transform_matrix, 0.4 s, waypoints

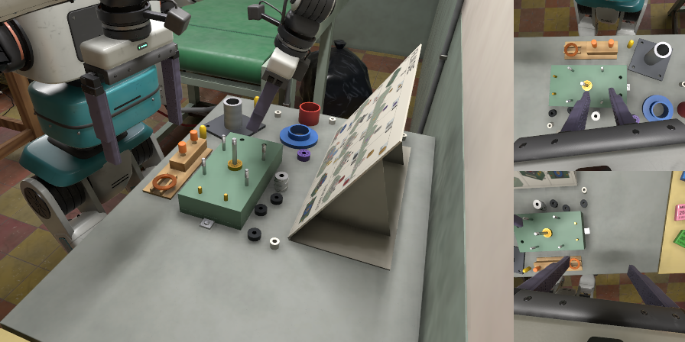R 391 -178 221, 0 0 -100, 0 -100 0, 128. L 447 67 151, -33 -13 -93, -34 94 -1, 42. Base. Camera 836 -555 577, -42 68 -61, 84 54 2
right matrix: 1.000 0.001 -0.004 0.391 0.001 -1.000 0.005 -0.178 -0.004 -0.005 -1.000 0.221; gripper: 0.128
left matrix: -0.879 -0.341 -0.333 0.447 -0.315 0.940 -0.131 0.067 0.358 -0.010 -0.934 0.151; gripper: 0.042
base: 0.000 0.000 0.000

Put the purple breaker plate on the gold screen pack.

right matrix: 1.000 0.000 0.000 0.438 0.000 -1.000 0.000 -0.240 0.000 0.000 -1.000 0.188
left matrix: -0.988 -0.027 -0.151 0.481 -0.026 1.000 -0.007 0.141 0.151 -0.003 -0.989 0.119
